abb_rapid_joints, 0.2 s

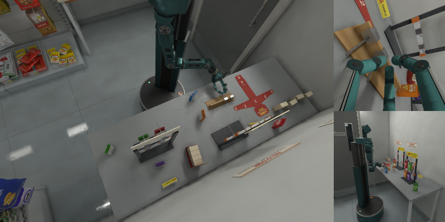R joints -104 5 98 -24 -52 96, 118 505 75, 70 67 -24, 65 -47 60, 12, tips 0 -15 152, 12 7 153, -12 7 152. Torso joints 670. Base. Camera 846 229 1226, -35 -6 -94, -34 94 7
MoveAbsJ [-104.0,4.9,98.1,-23.6,-52.1,96.3], vmax, fine, tool0;
g_MoveTo 11.8;
Set_thumb [0.0,-14.6,152.1];
Set_index [12.0,6.9,152.7];
Set_middle [-12.2,7.1,152.2];
Set_torso [669.9];
Set_base [0.0,0.0,0.0];

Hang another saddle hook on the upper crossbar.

MoveAbsJ [-103.9,4.7,98.1,-23.1,-51.6,95.9], vmax, fine, tool0;
g_MoveTo 12.0;
Set_thumb [0.0,-14.7,152.1];
Set_index [12.0,7.2,152.7];
Set_middle [-12.6,6.7,152.2];
